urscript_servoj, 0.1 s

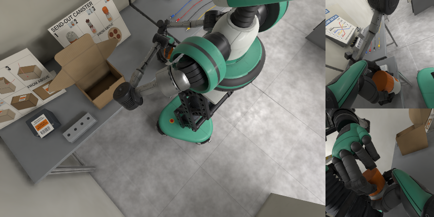R joints 36 7 -48 45 100 -101 -41, 294 6 929, -92 7 -38, 6 100 4, 52, tips 16 11 124, 21 77 126, 4 79 125, -13 79 122, -27 73 109. L joints 43 47 -75 127 48 -55 8, 301 5 987, 0 1 -100, -37 93 0, 54, tips 15 -13 124, 23 -83 125, 6 -81 125, -9 -41 57, -21 -41 52. Torso joints 421. Base. Camera -124 526 1846, 21 -25 -94, -72 -69 2
servoj([0.6350, 0.1274, -0.8430, 0.7859, 1.7521, -1.7713, -0.7120]) # right
rq_move(118) # right
set_thumb([0.016, 0.011, 0.124]) # right
set_index([0.021, 0.077, 0.126]) # right
set_middle([0.004, 0.079, 0.125]) # right
set_ring([-0.013, 0.079, 0.122]) # right
set_little([-0.027, 0.073, 0.109]) # right
servoj([0.7578, 0.8277, -1.3071, 2.2162, 0.8379, -0.9597, 0.1430]) # left
rq_move(110) # left
set_thumb([0.015, -0.013, 0.124]) # left
set_index([0.023, -0.083, 0.125]) # left
set_middle([0.006, -0.081, 0.125]) # left
set_ring([-0.009, -0.041, 0.057]) # left
set_little([-0.021, -0.041, 0.052]) # left
set_torso([0.421])
set_base([0.000, 0.000, 0.0000])

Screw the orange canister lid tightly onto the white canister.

servoj([0.6377, 0.1270, -0.8433, 0.7837, 1.7519, -1.7736, -0.7106]) # right
rq_move(157) # right
set_thumb([0.017, 0.047, 0.116]) # right
set_index([0.021, 0.061, 0.123]) # right
set_middle([0.005, 0.064, 0.121]) # right
set_ring([-0.011, 0.075, 0.121]) # right
set_little([-0.027, 0.072, 0.109]) # right
servoj([0.8982, 0.7836, -1.3614, 2.0512, 1.3462, -0.9646, -0.5473]) # left
rq_move(150) # left
set_thumb([0.018, -0.047, 0.116]) # left
set_index([0.022, -0.062, 0.122]) # left
set_middle([0.006, -0.064, 0.121]) # left
set_ring([-0.010, -0.042, 0.057]) # left
set_little([-0.021, -0.042, 0.051]) # left
